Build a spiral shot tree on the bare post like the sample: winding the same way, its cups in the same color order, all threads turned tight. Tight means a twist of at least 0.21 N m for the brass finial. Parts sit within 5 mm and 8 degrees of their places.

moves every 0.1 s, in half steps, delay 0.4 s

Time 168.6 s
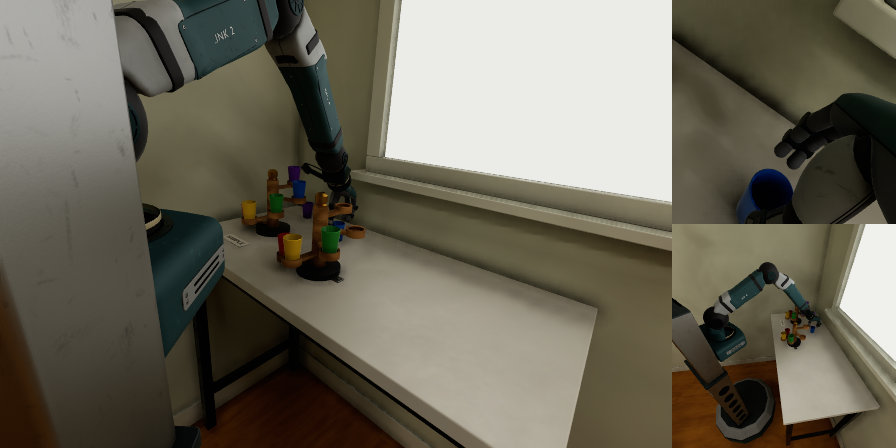C519 R505575477484598514565499576052t515513624i521580626m504580625e472461390

Rt500504500i500494500m500495500
Rt500504500i500494500m500495500
Rt500499500i500494500m500501500
Rt500504499i500498499m500500499
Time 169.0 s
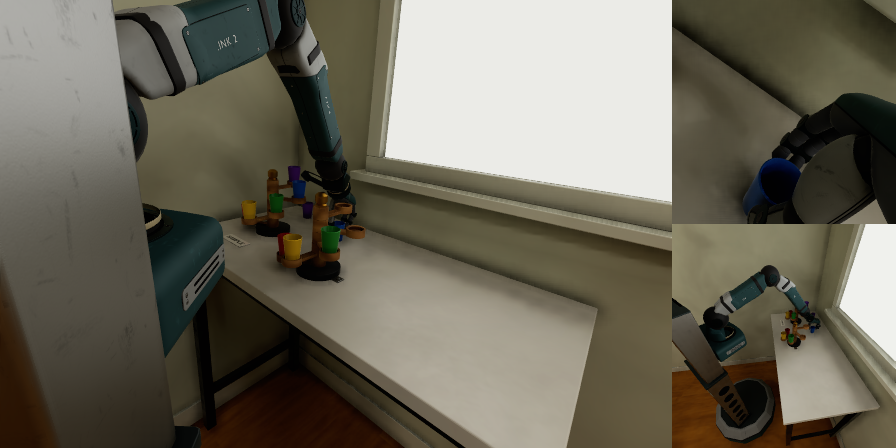C519 R505579477484598514565499576041t515518624i521574626m504573625e473464391

Rt501509498i499497498m500498499
R502496499
R510476490498502501500t501506499i500497499m500498500
R518454478498504501500t500506499i500495499
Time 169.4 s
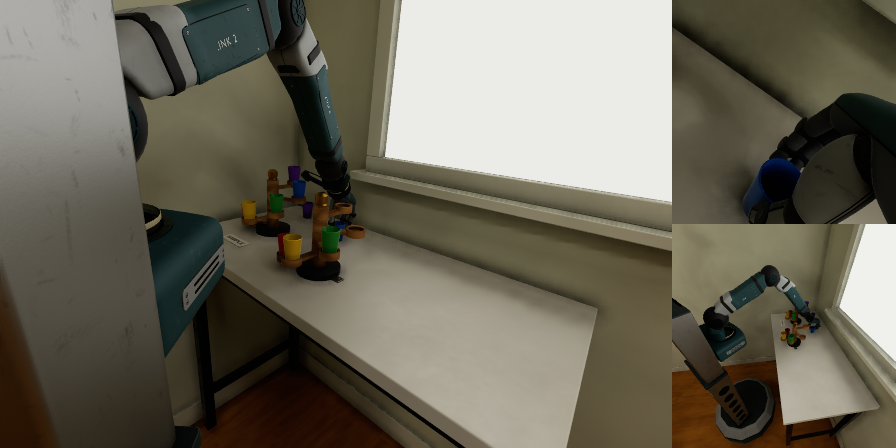C519 R505579477484598514565499576035t515519625i521568626m504569626e473464391

R532436460500508500500m500497499
R543426445500512500500
R547424437500512500500t500507499
R547424434500512500500t501508499i500495499
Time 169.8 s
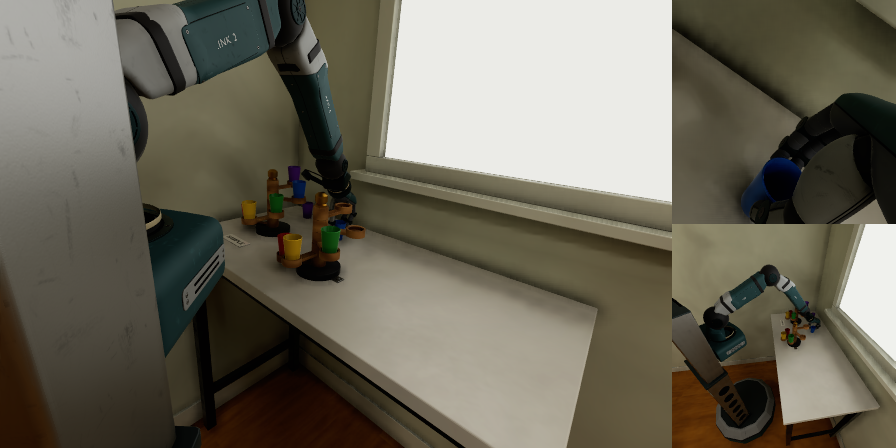C519 R506577477484598514565500576033t515521624i521569625m504570625e473462390

R542428428500514500500t501509499i500494499m500497499
R534434424498514501500t501510498
R524448430498510501500i499493499m500496499
R514462438497508500500
